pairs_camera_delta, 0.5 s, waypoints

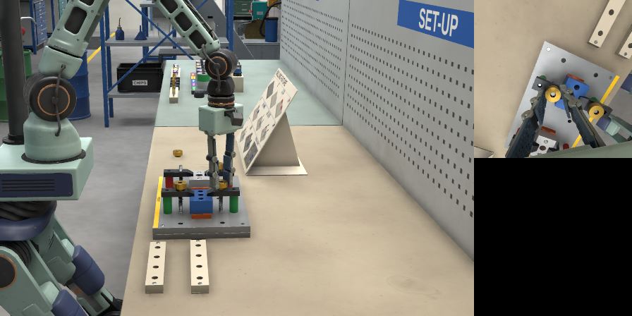R -39 49 1590, -1 96 29, -73 19 -66, 31. Base. Camera 630, 1 -96 -29

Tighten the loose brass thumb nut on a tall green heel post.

position x=-1 y=+0 z=+1 rotation rx=-0.7 ry=+61.1 rz=+18.6 grip=-6 | base forward=+0 left=+0 turn_left=+0.0
